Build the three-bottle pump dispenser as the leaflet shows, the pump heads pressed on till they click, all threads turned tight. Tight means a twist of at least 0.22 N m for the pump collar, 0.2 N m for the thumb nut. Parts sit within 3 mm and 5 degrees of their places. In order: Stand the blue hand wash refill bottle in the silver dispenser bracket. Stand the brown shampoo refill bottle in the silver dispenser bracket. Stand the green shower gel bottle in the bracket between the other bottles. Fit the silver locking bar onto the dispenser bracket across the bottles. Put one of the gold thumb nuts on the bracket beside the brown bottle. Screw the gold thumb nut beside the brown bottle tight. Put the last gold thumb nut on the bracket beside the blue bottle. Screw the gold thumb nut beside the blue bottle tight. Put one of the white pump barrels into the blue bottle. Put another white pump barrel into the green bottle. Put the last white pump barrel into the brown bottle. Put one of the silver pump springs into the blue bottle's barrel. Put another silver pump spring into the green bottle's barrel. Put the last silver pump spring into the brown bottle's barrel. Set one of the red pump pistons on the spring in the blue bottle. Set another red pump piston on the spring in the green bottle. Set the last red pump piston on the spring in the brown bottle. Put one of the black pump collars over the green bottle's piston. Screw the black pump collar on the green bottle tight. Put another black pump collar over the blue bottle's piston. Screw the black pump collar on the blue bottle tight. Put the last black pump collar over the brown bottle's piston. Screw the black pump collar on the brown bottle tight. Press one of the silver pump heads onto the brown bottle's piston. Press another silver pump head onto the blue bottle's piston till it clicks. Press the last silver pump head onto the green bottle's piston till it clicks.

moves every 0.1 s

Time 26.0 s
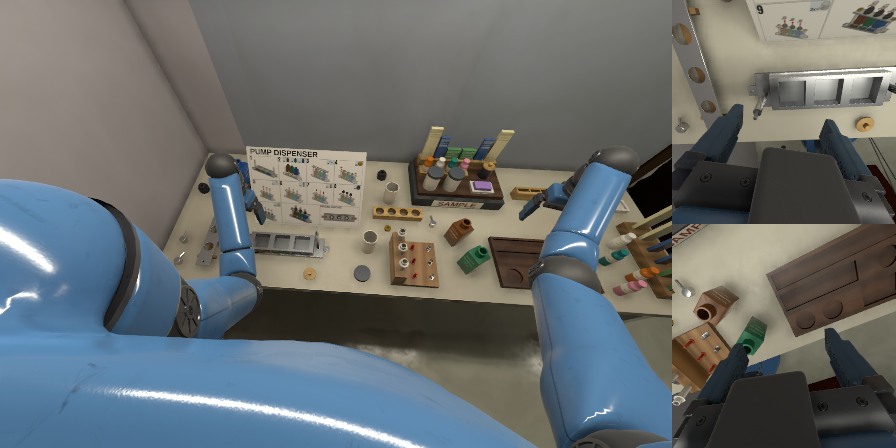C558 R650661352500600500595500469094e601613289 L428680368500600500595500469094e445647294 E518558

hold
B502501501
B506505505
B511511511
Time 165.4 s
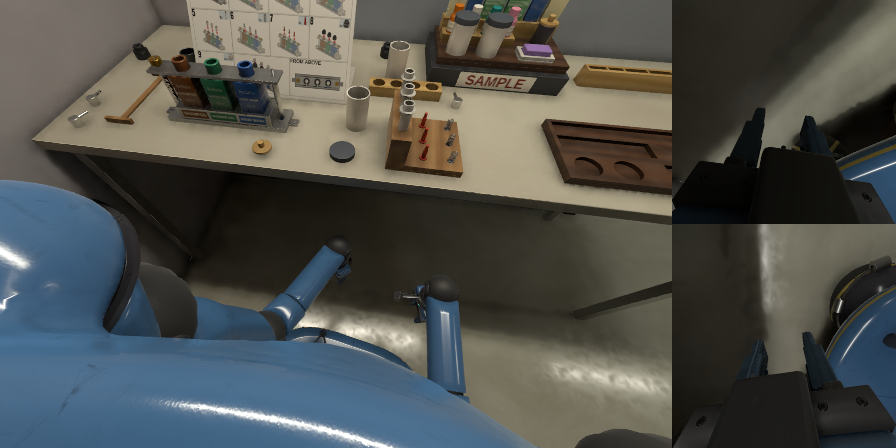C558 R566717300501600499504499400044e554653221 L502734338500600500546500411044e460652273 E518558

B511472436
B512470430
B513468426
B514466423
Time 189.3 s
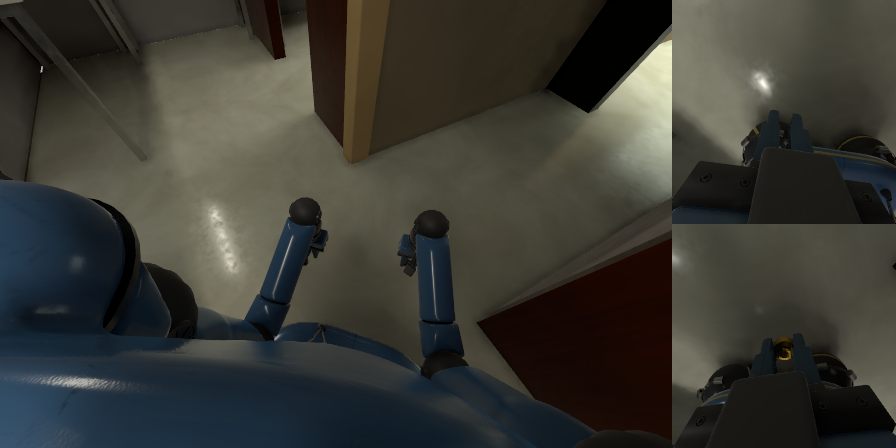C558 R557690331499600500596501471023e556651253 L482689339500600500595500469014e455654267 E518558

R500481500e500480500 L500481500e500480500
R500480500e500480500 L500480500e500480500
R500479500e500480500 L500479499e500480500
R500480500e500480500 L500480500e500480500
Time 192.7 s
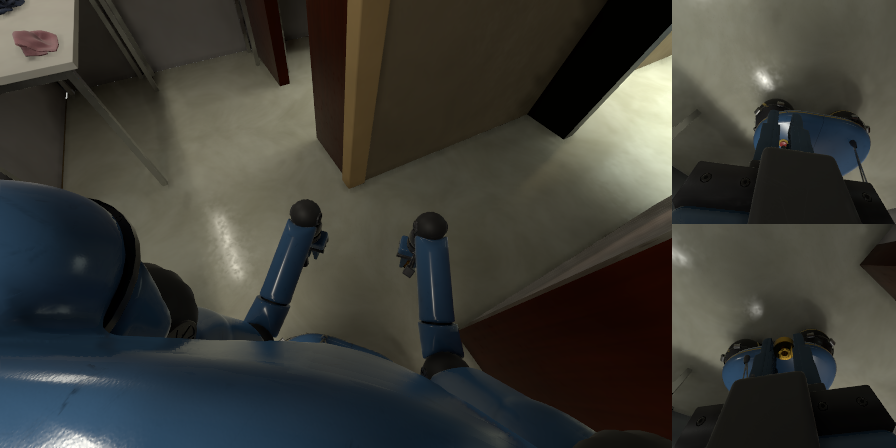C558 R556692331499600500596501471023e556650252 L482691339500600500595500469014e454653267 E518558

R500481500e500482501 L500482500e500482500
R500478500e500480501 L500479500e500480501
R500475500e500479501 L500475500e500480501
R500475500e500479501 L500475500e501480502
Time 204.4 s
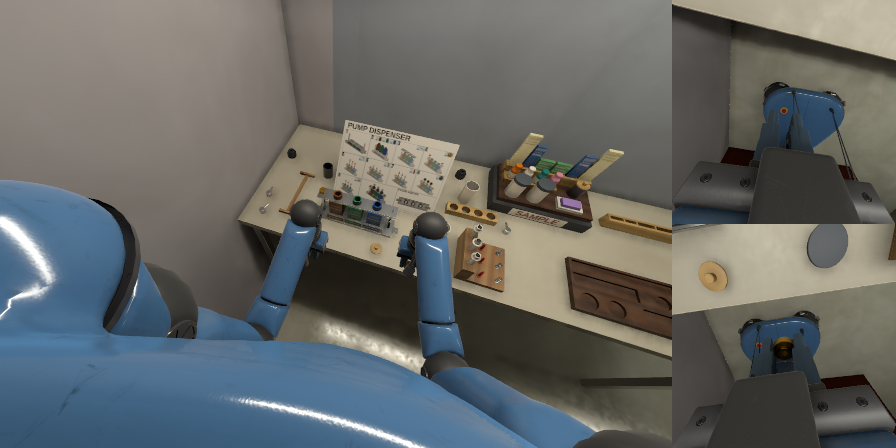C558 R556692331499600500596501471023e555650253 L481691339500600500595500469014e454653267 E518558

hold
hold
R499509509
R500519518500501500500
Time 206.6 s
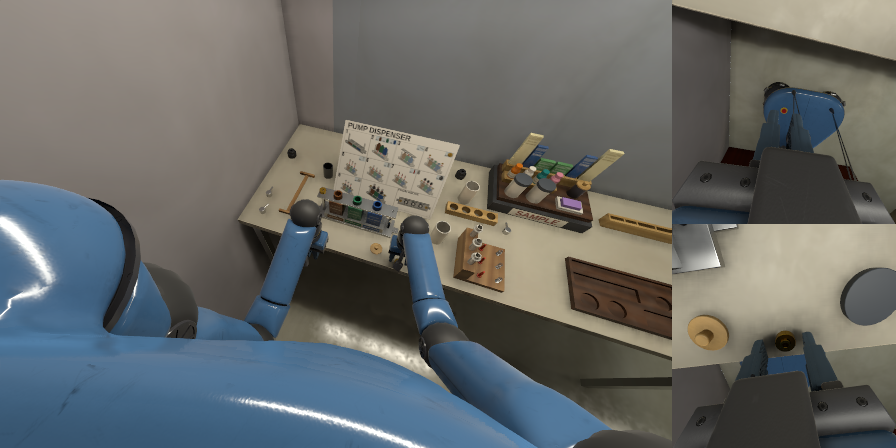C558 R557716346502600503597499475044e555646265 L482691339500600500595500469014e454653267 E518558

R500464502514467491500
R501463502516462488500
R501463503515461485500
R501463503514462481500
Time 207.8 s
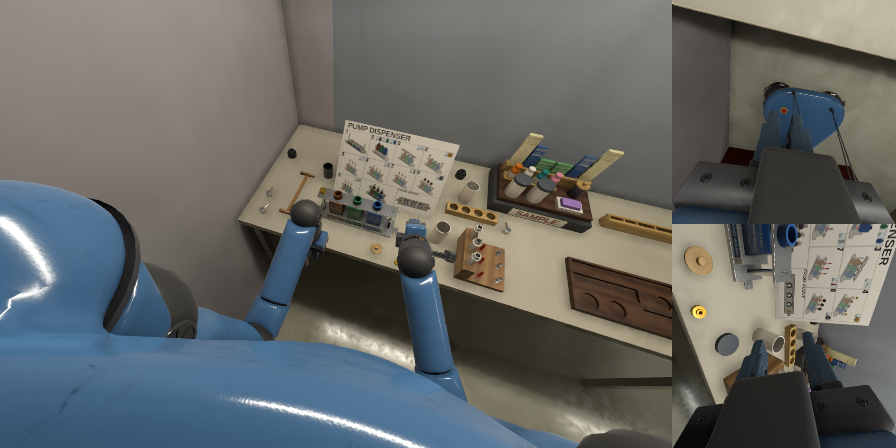C558 R558665349526562574495424565044e555653230 L482691339500600500595500469014e454653267 E518558

R500460501508478462500
R500460501507481461500
R500460500507484460500
R500459500507487459500
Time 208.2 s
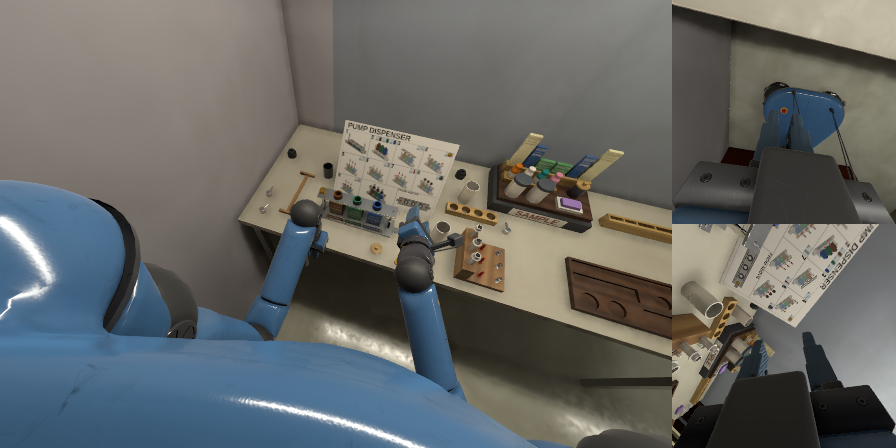C558 R558647349531535588435440547044e556653224 L482691339500600500595500469014e454653267 E518558

R500459499507489458500
R500462499506492460500
R500467499505496465500
R500475499504498474500
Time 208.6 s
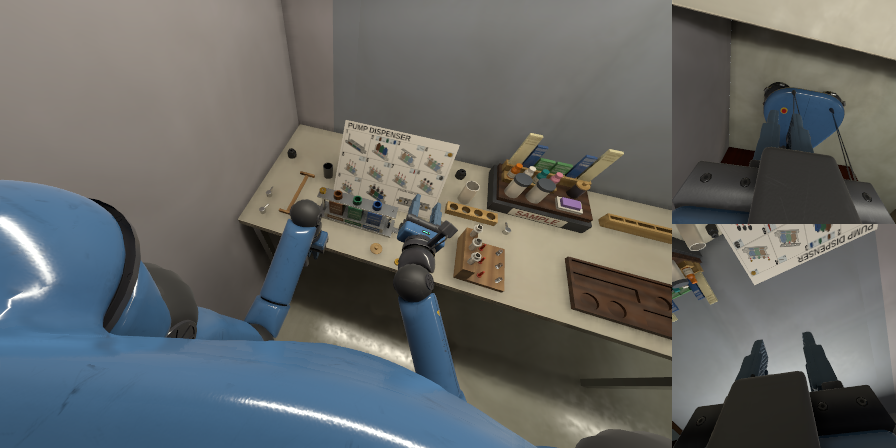C558 R558631349533508594407485534044e557653221 L482691339500600500595500469014e454653267 E518558

R499483500503499482500
R500491500501500491500
R500497500500500497500
R500500500
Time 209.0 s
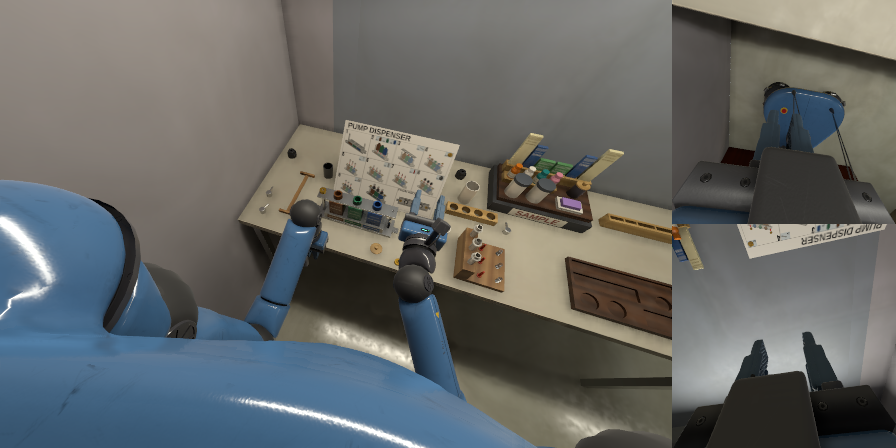C558 R558626349533500595405501533044e557653220 L482691339500600500595500469014e454653267 E518558

hold
hold
hold
R500501500 L500501500
R500503500e500504500 L500503500e500504500
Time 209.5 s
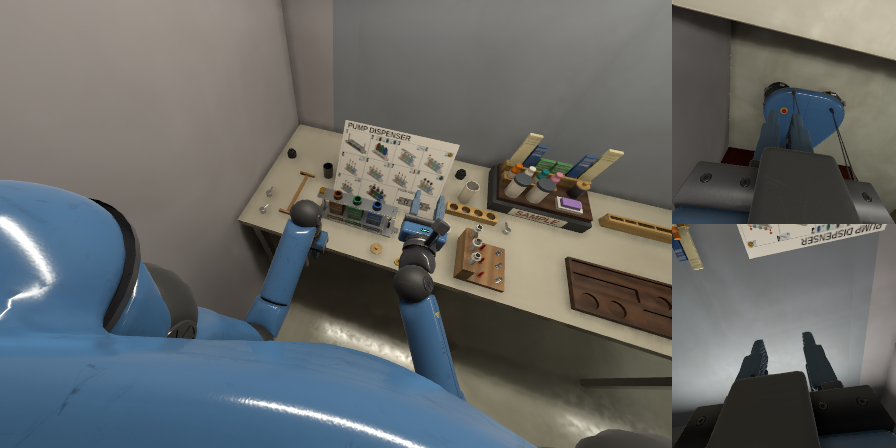C558 R558626349533500595405500533044e557653220 L482691339500600501595500469014e454653267 E518558

R500507500e500508500 L500507500e500508500
R500511500e500512500 L500511500e500512500
R500515500e500516500 L500515500e500516500
R500519500e500519500 L500519500e500519500
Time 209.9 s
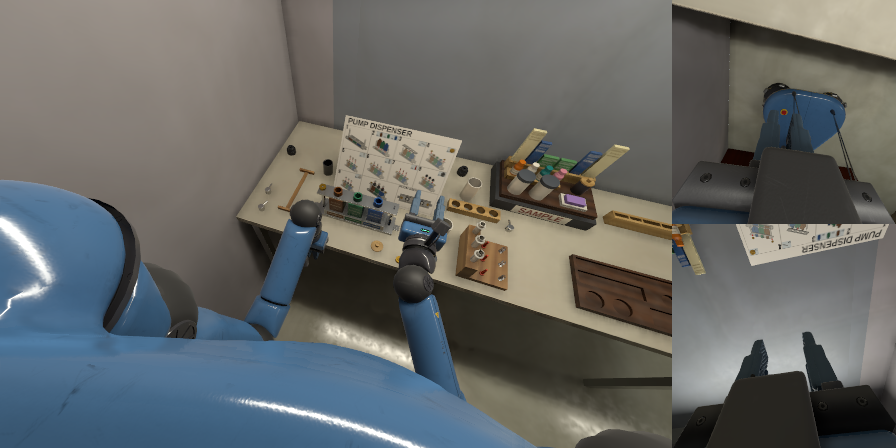C558 R558626349533500595405500533044e557652220 L482691339500600500595500469014e454652267 E518558

R500522500e500520499 L500521500e500520499
R500524500e501520498 L500524500e500520499
R500523500e500520498 L500524499e500520499
R500520500e500520499 L500520499e500520499
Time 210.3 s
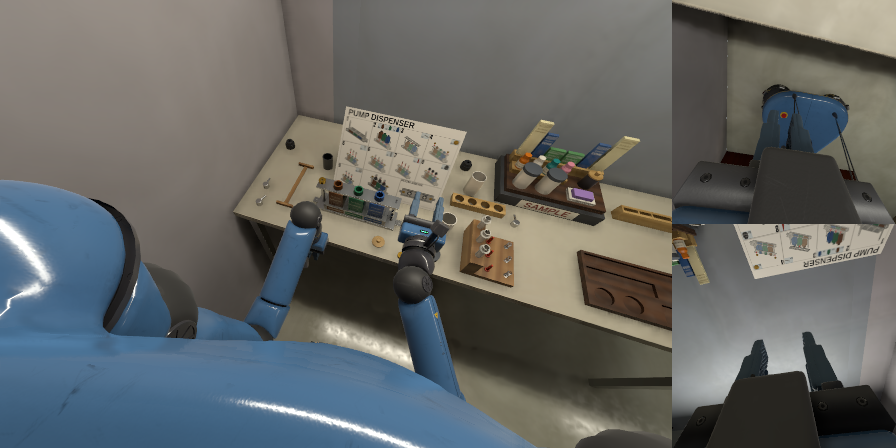C558 R558628349532500595405500532044e558653220 L482693339500600500595500469014e454653266 E518558

R500519499e500520500 L500519500e500520500
R500521499e500520499 L500521500e500520500
R500520500e500520500 L500520500e500520500
R500519500e500520500 L500519500e500520500
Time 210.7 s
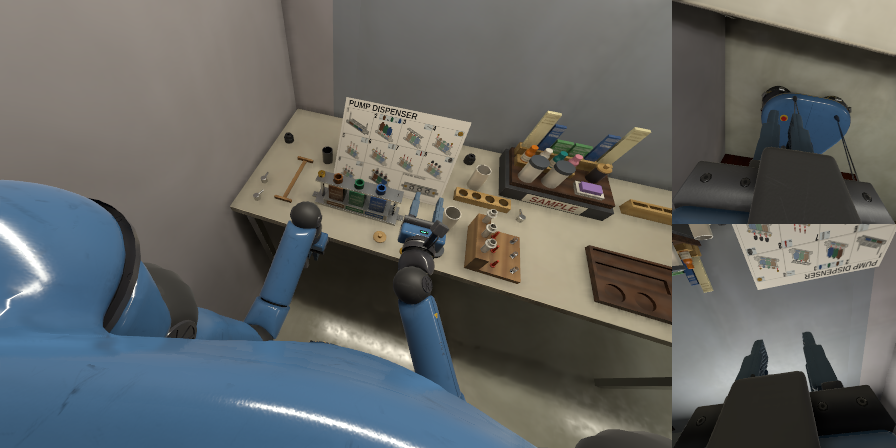C558 R558628349532500595405500532044e558653219 L482693339500600500595500469014e454653266 E518558

R500518500e500520500 L500519500e500520500
R500520500e500520500 L500520500e500520500
R500520500e500520500 L500519500e500520500
R500519500e500520500 L500519500e500520500
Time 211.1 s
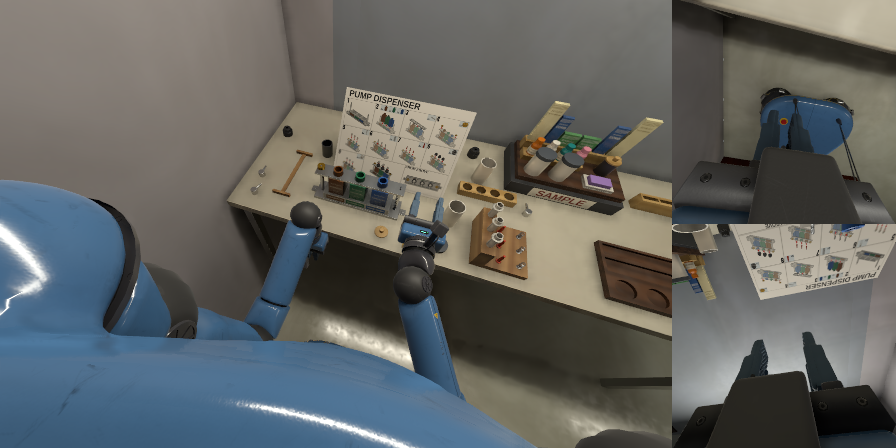C558 R558628349533500595405500533044e558652219 L482693339500600500595500469014e454652266 E518558

R500518500e500520500 L500518500e500520500
R500520500e500520500 L500520500e500520500
R500520500e500520500 L500520500e500520500
R500519500e500520500 L500519500e500520500
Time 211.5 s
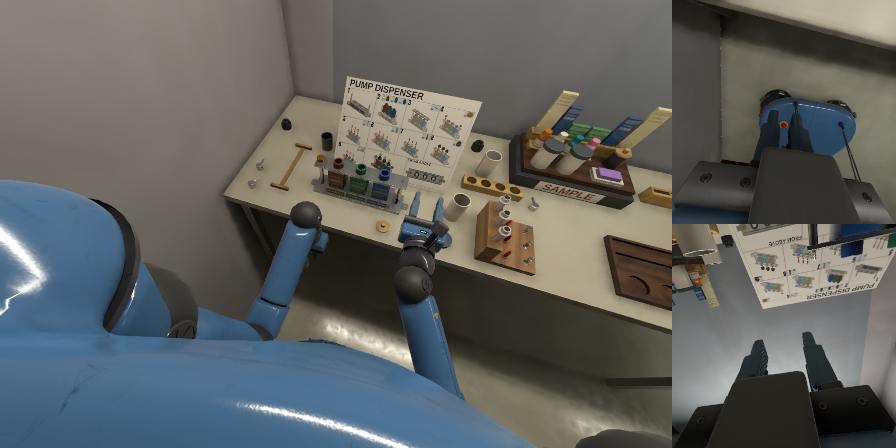C558 R558628349533500595405500533044e558652220 L482693339500600500595500469014e454652266 E518558

R500520500e500520500 L500520500e500520500
R500520500e500520500 L500520500e500520500
R500519500e500520500 L500519500e500520500
R500519500e500520500 L500519500e500520500
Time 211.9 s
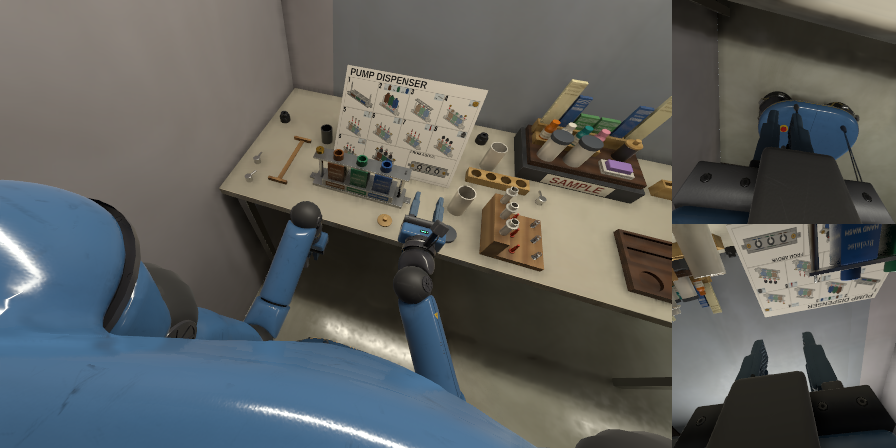C558 R558628349532500595405500532044e558652220 L482693339500600500595500469014e454652266 E518558

R500520500e500520500 L500520500e500520500
R500520500e500520499 L500520500e500520500
R500520499e500520500 L500520500e500520500
R500519499e500520500 L500519500e500520500
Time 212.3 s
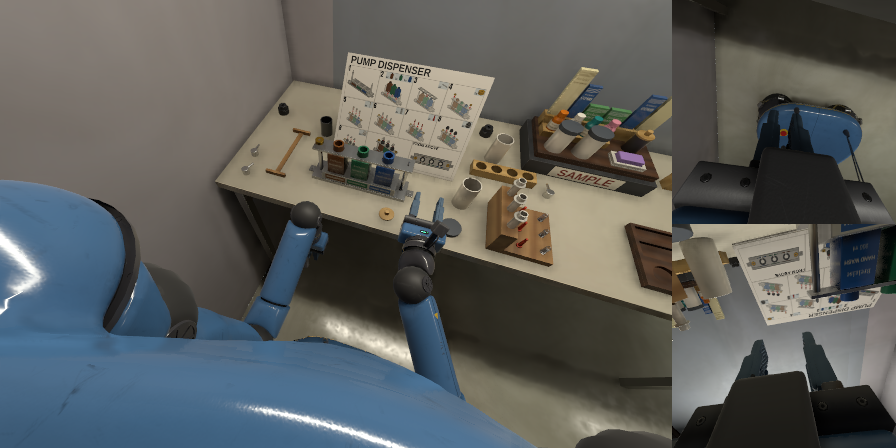C558 R558628349533500595405500533044e558651219 L482693339500600500595500469014e454652266 E518558

R499519500e500520500 L500519500e500520500
R499519500e500520500 L500519500e500520500
R500519500e500520500 L500519500e500520500
R500520500e500520500 L500519500e500520500
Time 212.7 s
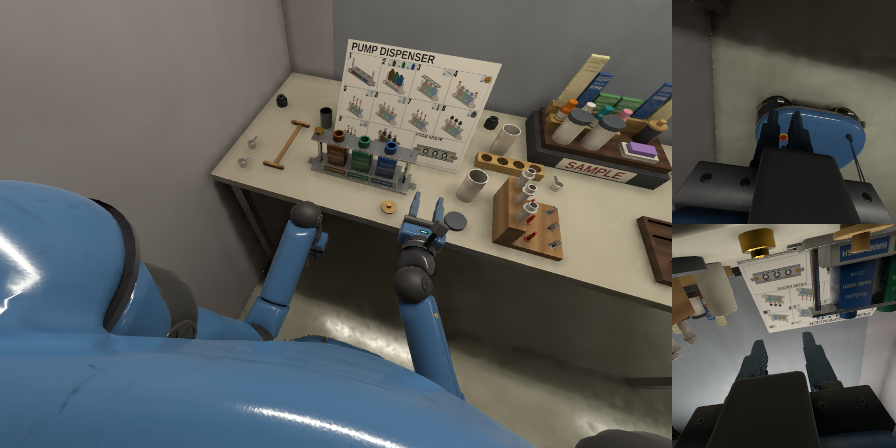C558 R558628349533500595405500533044e558652220 L482693339500600500595500469014e454652266 E518558

R500520500e500520500 L500519500e500520500
R500517500e500520501 L500518500e500520500
R500513500e499520502 L500514500e500520501
R500510500e500515502 L500510500e500515501
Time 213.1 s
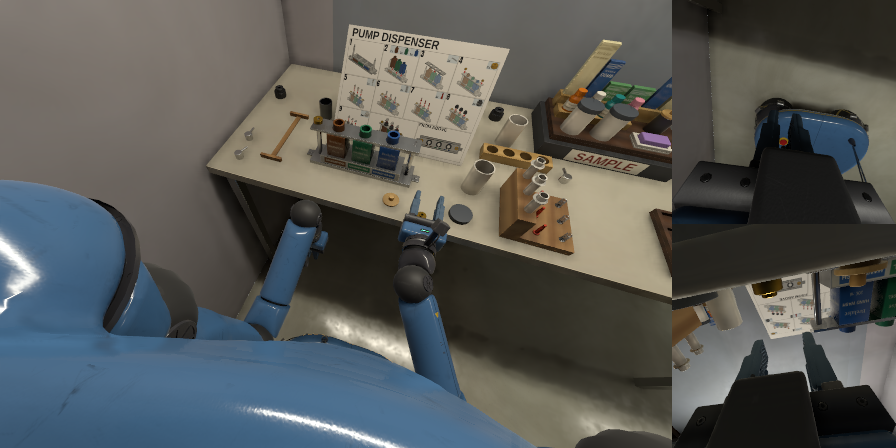C558 R558626349533500595405500533044e557652220 L482691339500600500595500469014e454652267 E518558

R500506500e500508500 L500506499e500508500
hold
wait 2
R500501500
hold
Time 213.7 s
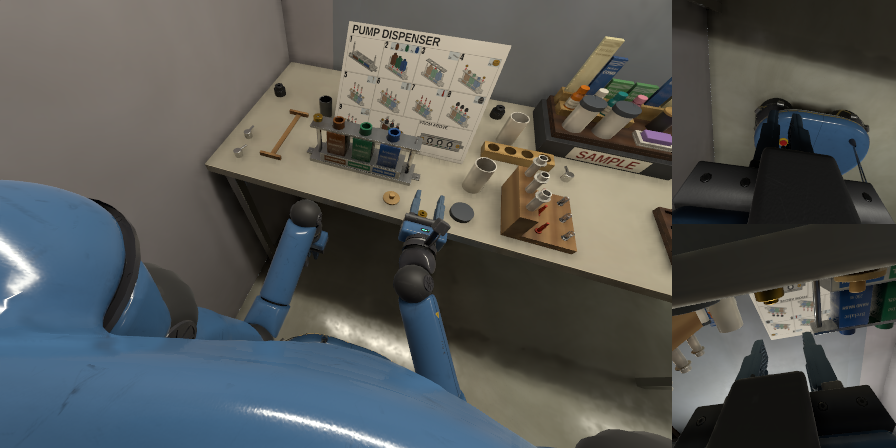C558 R558626349533500595405500533044e557653220 L482691339500600500595500469014e454653267 E518558

R500503500
R501510500
R502518499
R502522499501500500500
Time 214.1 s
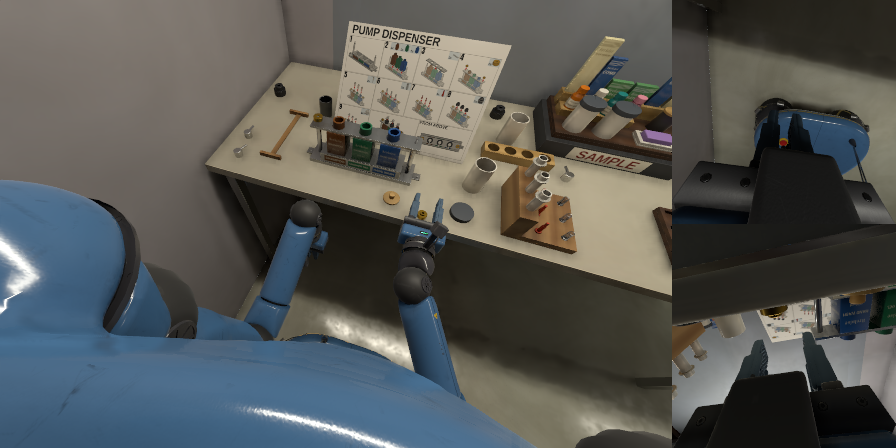C558 R558630349533500595405500533044e558653219 L482691339500600500595500469014e454653267 E518558

R500521500
R500517500
R500513500
R500510500
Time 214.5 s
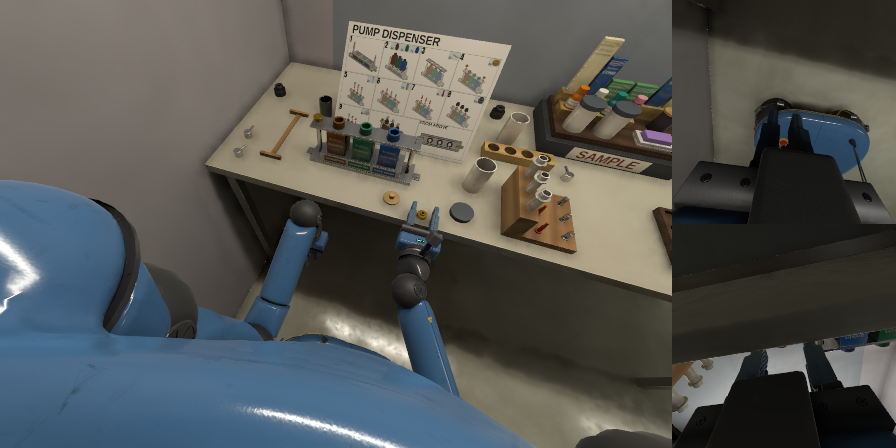C558 R558638349533499595405500533044e558652217 L482691339500600500595500469014e454653267 E518558

R500507500
R500504500
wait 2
R500501500500500500470
hold
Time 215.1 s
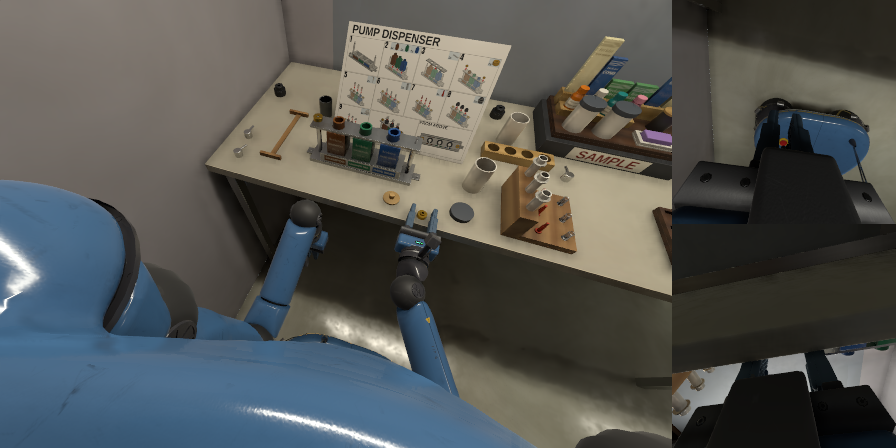C558 R558640349532499595405500532044e558652216 L482691339500600500595500469014e454653267 E518558

hold
hold
hold
hold
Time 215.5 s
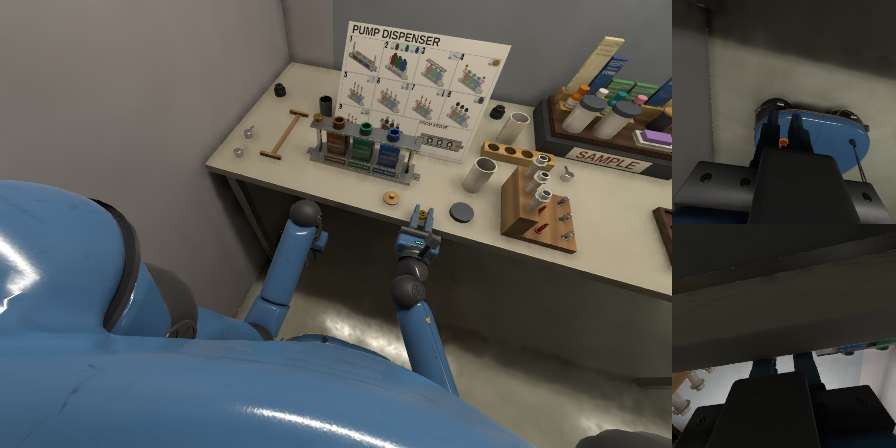C558 R558640349532499595405500532023e558652216 L482691339500600501595500469014e454653267 E518558

hold
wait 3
R501492502499500500500
R502484505
R503478511
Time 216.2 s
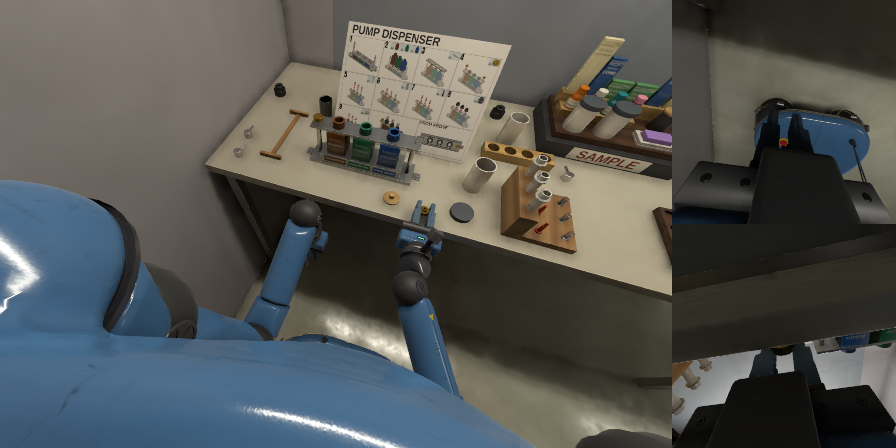C558 R559636350532500595405500532023e558652218 L482691339500600500595500469014e454653267 E518558

R505479513501500504500
R504487509507500521500
R501495503514500539500
R500499500517501547500
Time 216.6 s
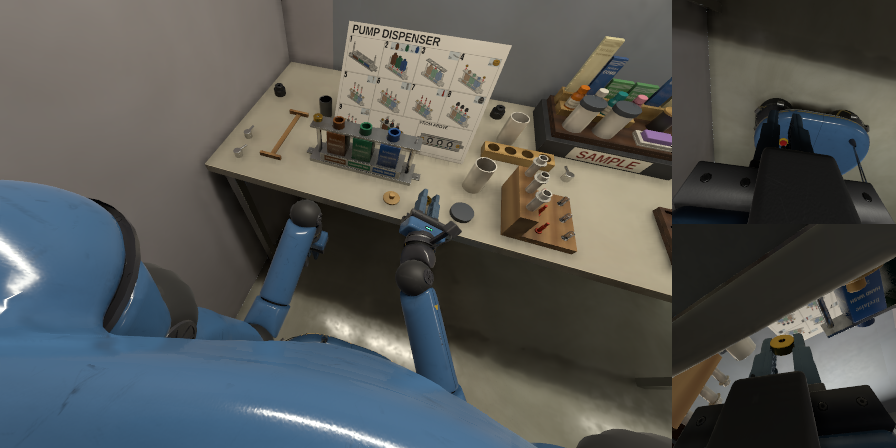C558 R560631353532500595414458529023e556653223 L482691339500600500595500469014e454653267 E518558

R500500499516501548500
R500499500516500548500
R500499500517500548500
R500500500517500548500
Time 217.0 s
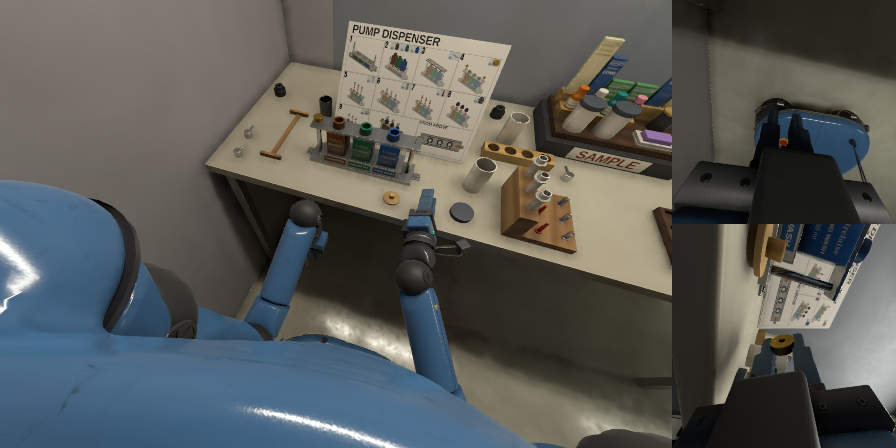C558 R560631353532500595466407512023e556653223 L482691339500600500595500469014e454653267 E518558

R500500500517500548500
R500500500517500549500
R500500500516500549500
R500500499516500549500
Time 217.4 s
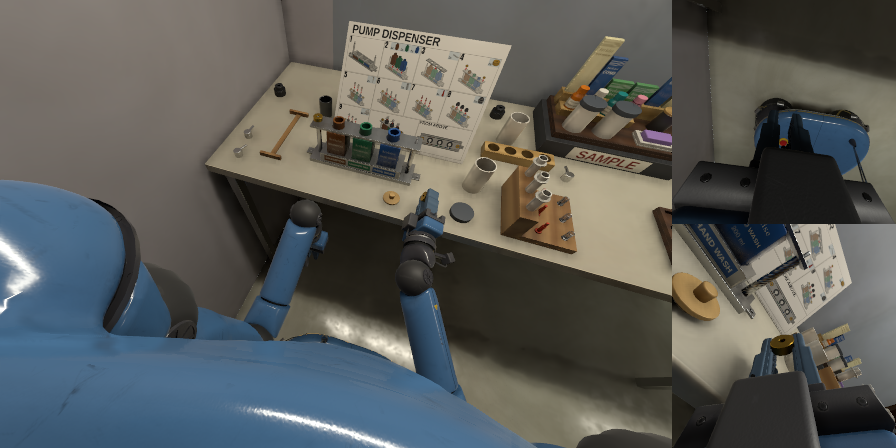C558 R560631354532500595530405490023e556653223 L482691339500600500595500469014e454653267 E518558

R500499499517500549500
R499499500517500548500
R500500500516500548500
R500500500516500549500
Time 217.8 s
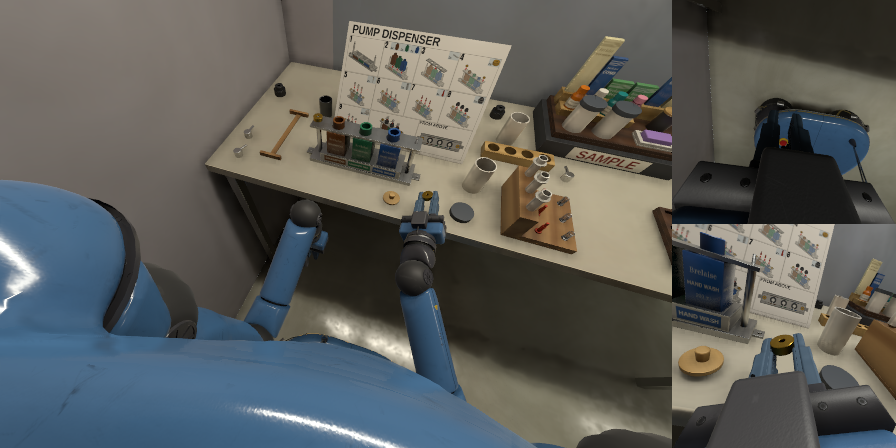C558 R560631353532500595588464470023e556653223 L482691339500600500595500469014e454653267 E518558

R500501500516500546500
R500510500510500528500
R500520500503500509500
R500519500
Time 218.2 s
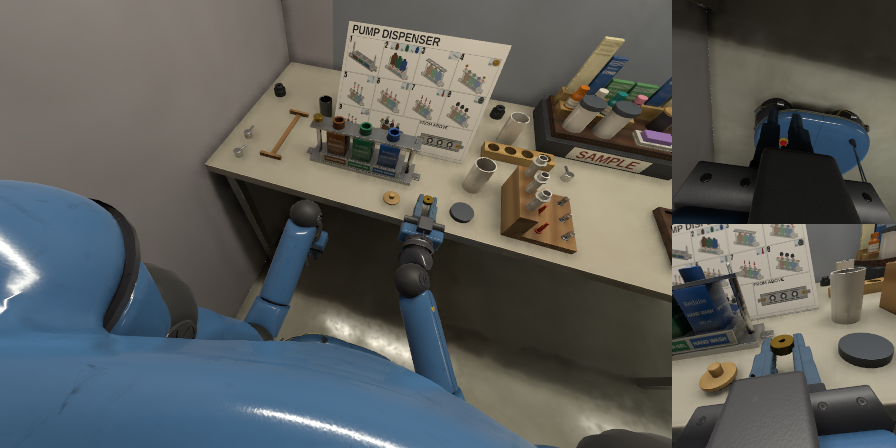C558 R560636354532500595595500468023e557653222 L482691339500600500595500469014e454653267 E518558

R500514499
R500509499
R500505500
hold
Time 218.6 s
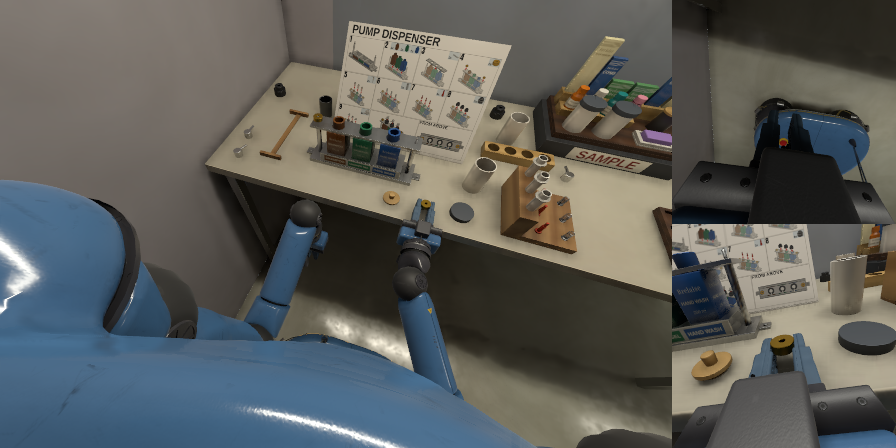C558 R560640353532500595595499468023e557653221 L482691339500600500595500469014e454653267 E518558

R500500500500500501517
hold
hold
hold
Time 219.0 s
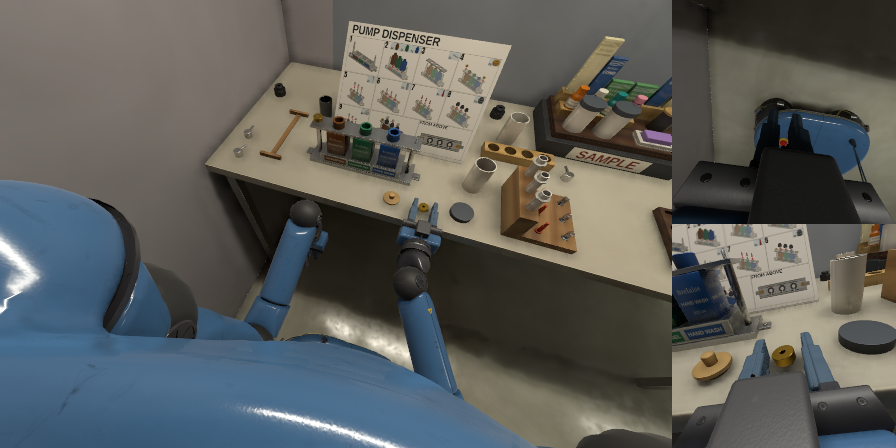C558 R560640353532501595595500468040e557653221 L482691339500600500595500469014e454653267 E518558

hold
hold
hold
R500499500 L500499500
R500496500e500496500 L500496500e500496500
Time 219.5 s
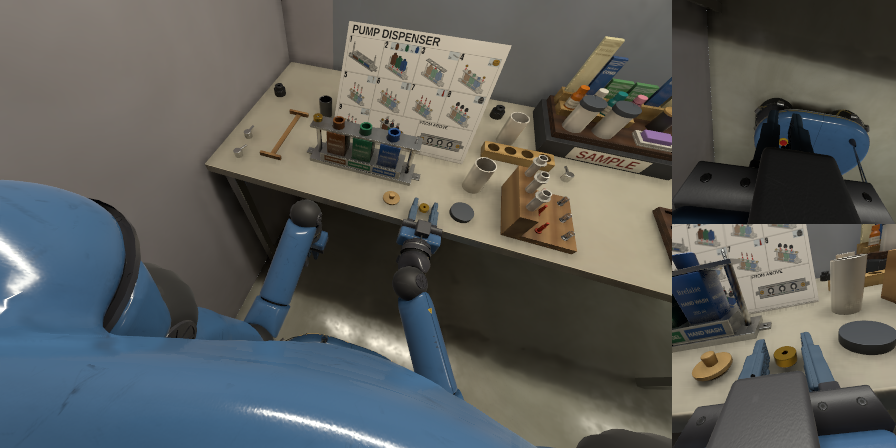C558 R560640353532501595595500468040e557653221 L482691339500600500595500469014e454653267 E518558

R500491500e500491500 L500491500e500491500
R500487500e500487500 L500487500e500487500
R500484500e500483500 L500483500e500483500
R500479500e500480500 L500479500e500480500
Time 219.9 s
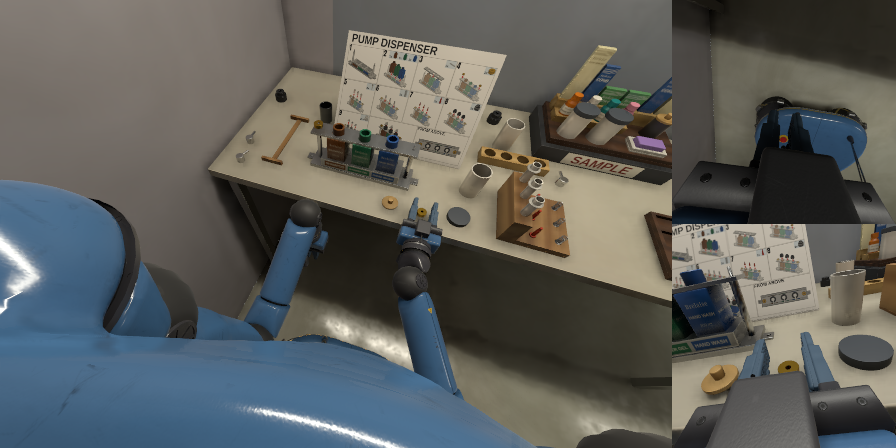C558 R560640354532500595595500468040e557654221 L482691339500600501595500469014e454654267 E518558

R500476499e500479501 L500476500e500479501
R500474499e500480501 L500475500e501479501
R500476500e500480501 L500476500e500480501
R500479500e500480501 L500479500e500480500
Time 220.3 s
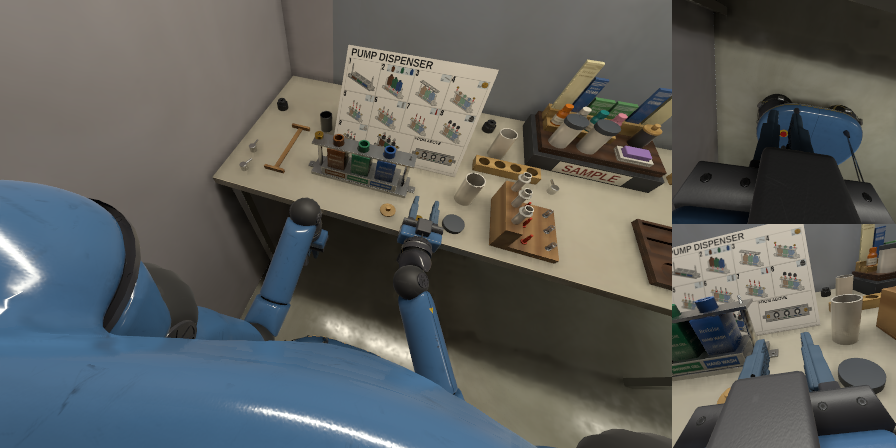C558 R560638353532501595595500468040e557654221 L482689339500600501595500469014e455654267 E518558

R500480500e500480500 L500480500e500480500
R500480500e500480500 L500480500e500480500
R500481500e500480500 L500481500e500480500
R500480500e500480500 L500480500e500480500
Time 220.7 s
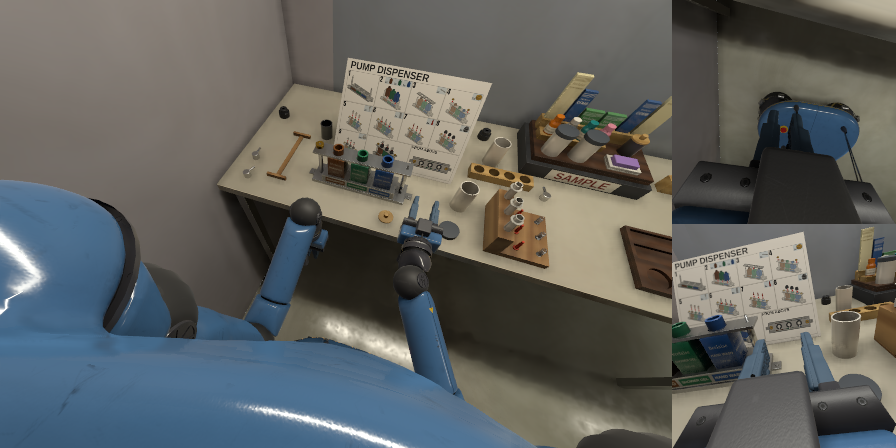C558 R560638353532500595595500468040e557654221 L482689339500600501595500469014e455654267 E518558

R500480500e500480500 L500480500e500480500
R500481500e500480500 L500481500e500480499
R500480500e500480500 L500480499e500480500
R500480500e500480500 L500480499e500480500
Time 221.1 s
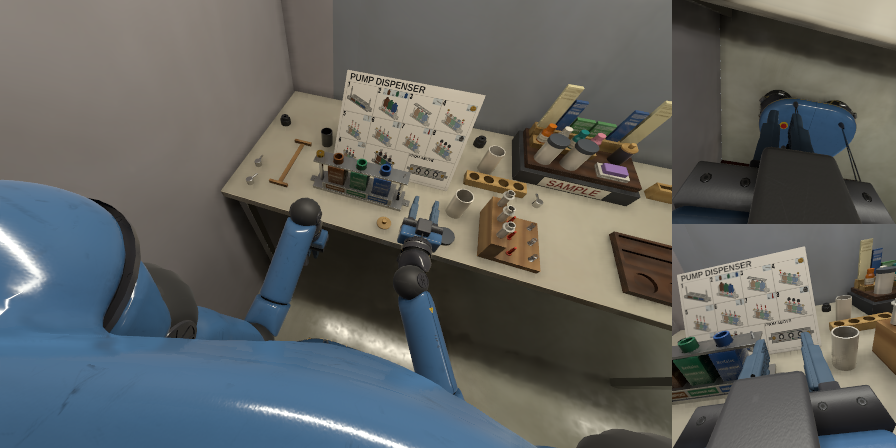C558 R560638354532500595595500468040e557654221 L482689339500600500595500469014e455654267 E518558

R500480500e500480500 L500480500e500480500
R500479499e500480500 L500480500e500480500
R500480499e500480500 L500480500e500480500
R500480500e500480500 L500479500e500480500
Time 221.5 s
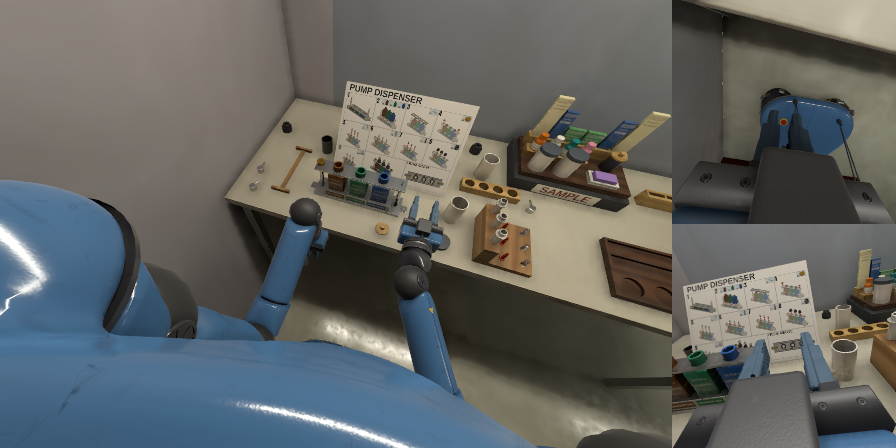C558 R560638353532501595595500468040e557654221 L482689339500600500595500469014e455654267 E518558

R500481500e500480500 L500480500e500480500
R500480500e500480500 L500481500e500480500
R500480500e500480500 L499481500e500480500
R500480500e500480500 L499480500e500480500
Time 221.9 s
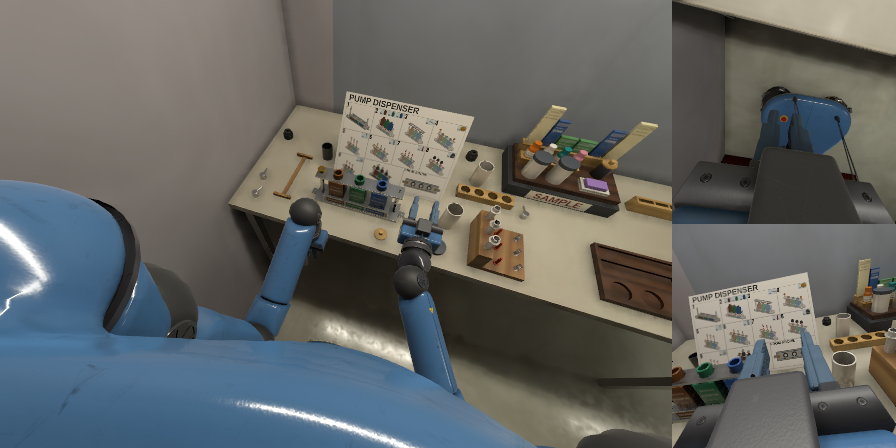C558 R560638353532501595595500468040e557654221 L482689339500600500595500469014e455654267 E518558

R500480500e500480500 L500480500e500480500
R500480500e500480500 L500480500e500480500
R500479500e500480500 L500479500e500480500
R500479500e500480500 L500479500e500480500
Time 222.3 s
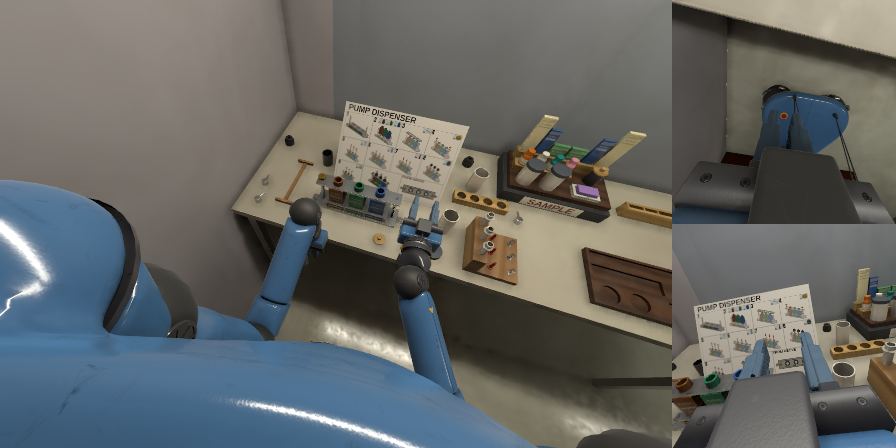C558 R560638353532501595595500468040e557653221 L482689339500600500595500469014e455653267 E518558

R500480500e500480500 L500480500e500480500
R500482500e500480500 L500482500e500480499
R500486500e500480499 L500486499e499480498
R500491499e500485499 L500491499e499486498
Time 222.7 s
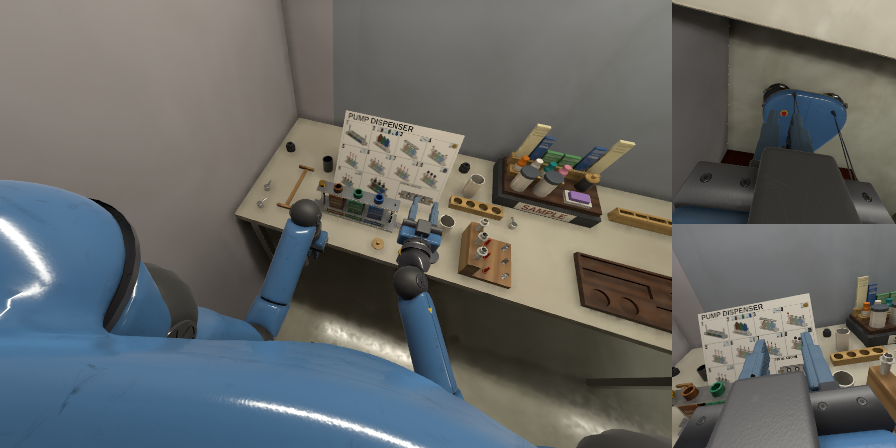C558 R560639354532501595595500468040e557653221 L482691339500600500595500469014e454653267 E518558

R500495499e500493499 L500495500e500493500
hold
hold
hold
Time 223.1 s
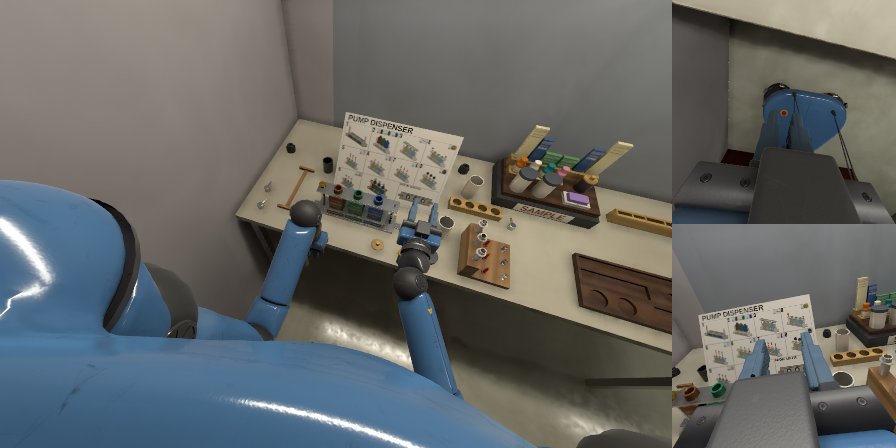C558 R560640353532501595595500468040e557653220 L482691339500600500595500469014e454653267 E518558

hold
hold
R512498496496501501500
R525497492491501503500
R533497489487500505500
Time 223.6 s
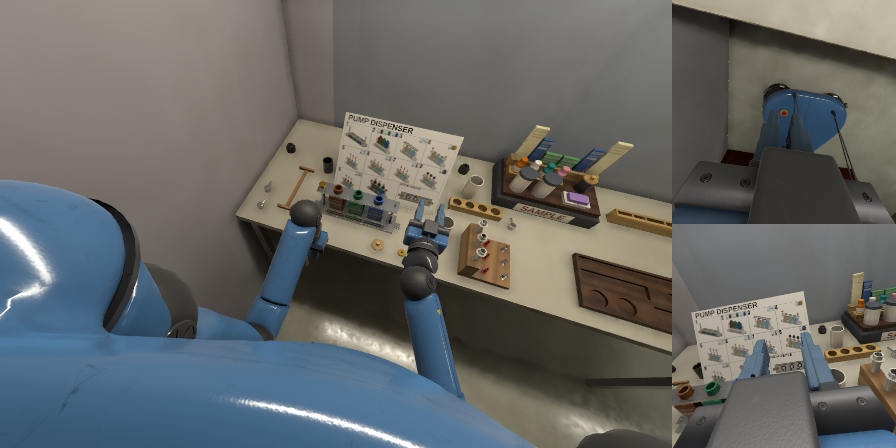C558 R565640352533507594594500467040e557653219 L482691339500600500595500469014e455653267 E518558

R538496487485500505500
R540496485484500505500
R540496485484500506500
R540496486484501506500
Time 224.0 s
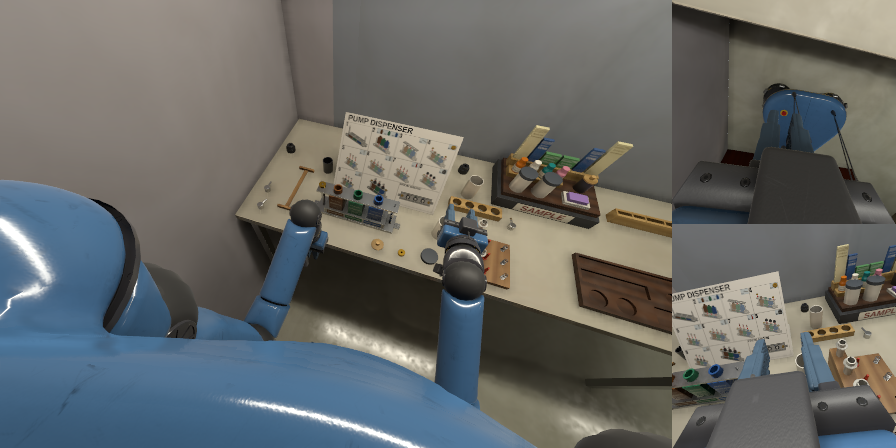C558 R583638345531532589594500467040e554653221 L482691339500600501595500469014e454653267 E518558

R540496485483501506500
R540495485483500506500
R540495485484500505500
R539496485484501505500
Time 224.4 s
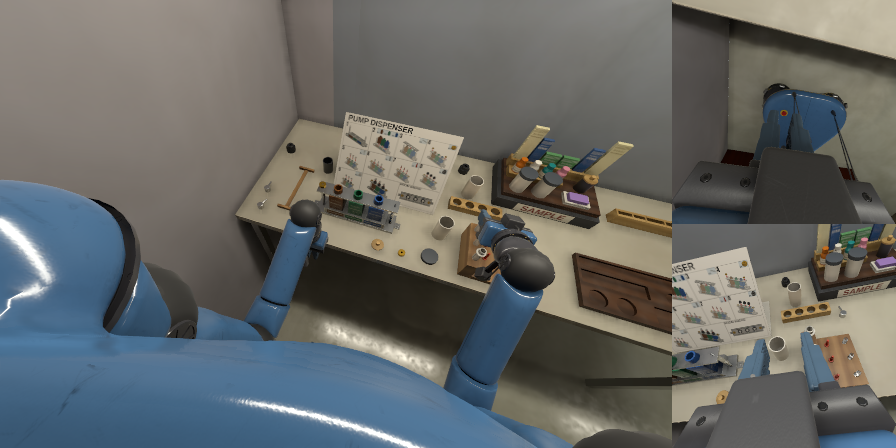C558 R601636339528555579594500467040e558653235 L482691339500600500595500469014e454653267 E518558

R536497485485501505500
R528497488488501504500
R519497492492501503500
R509498496496501501500
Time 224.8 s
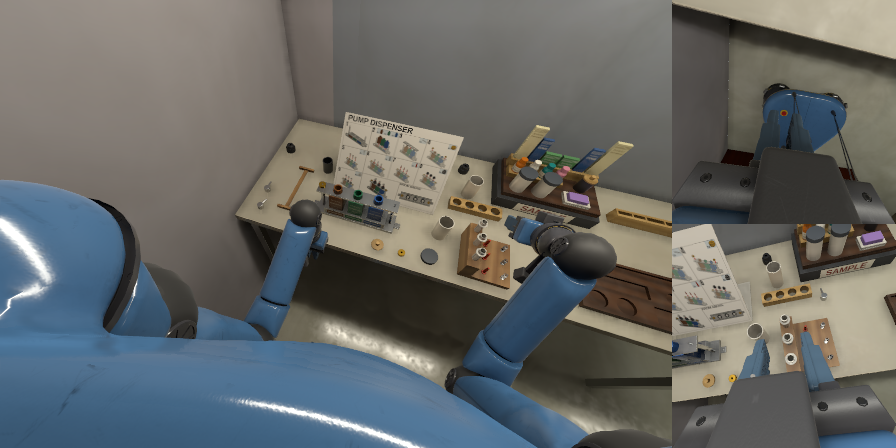C558 R613635334524570568594500466040e567650247 L481691339500600500595500469014e454653267 E518558

hold
hold
R500500500500500500500
R500500500
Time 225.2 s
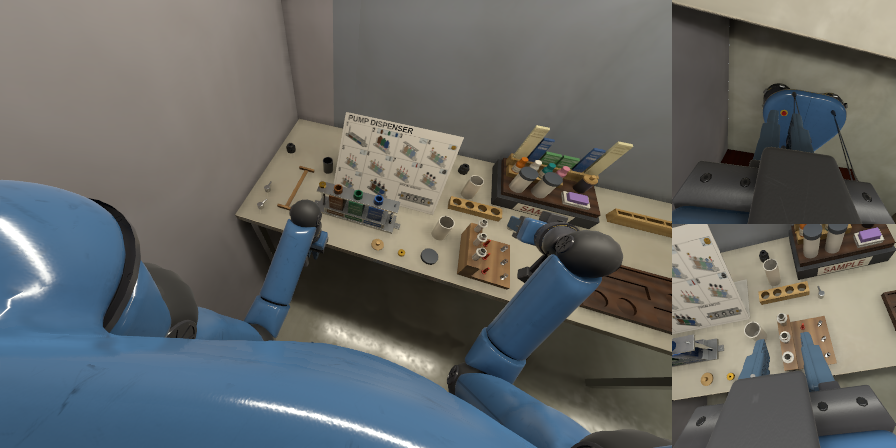C558 R614635333525570567594500465040e568650248 L482691339500600500595500469014e455653267 E518558

B502501500
B507506499
B516513497
B524520496
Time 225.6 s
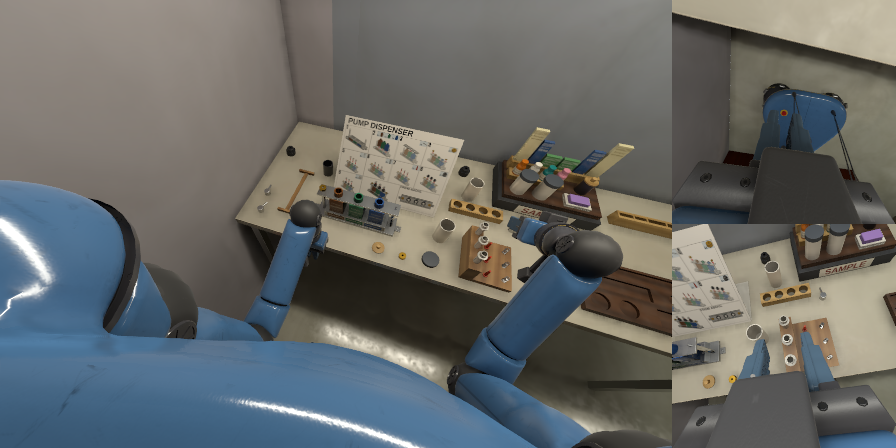C558 R614634334524570567594500465040e568650248 L481691340500600501595501469014e454653267 E518558

B530525496
B532527495
B532527495
B528524495
